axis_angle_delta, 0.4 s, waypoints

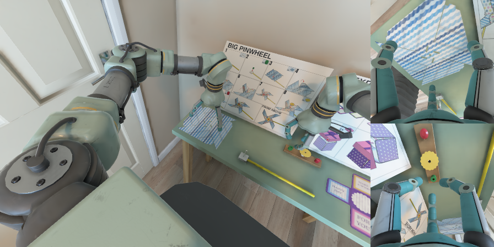R 639 -37 66, 0 0 -100, -80 60 -1, 39, tips 0 -31 147, 22 13 147, -22 13 147. L 547 297 54, 0 0 -100, 100 8 0, 142, tips 0 82 147, 71 -41 147, -71 -41 147. Base. Camera 88 52 579, 50 43 -75, 64 -77 0

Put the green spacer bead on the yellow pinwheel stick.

right position: -0.1 0.0 -0.7; rotation: 0.30 0.35 0.89 1.1; gripper: 2.7; thumb: 0.0 0.9 0.0; index: -0.4 -0.2 0.0; middle: 0.4 -0.2 0.0
left position: 0.0 0.0 -0.7
base: 0.0 0.0 0.0
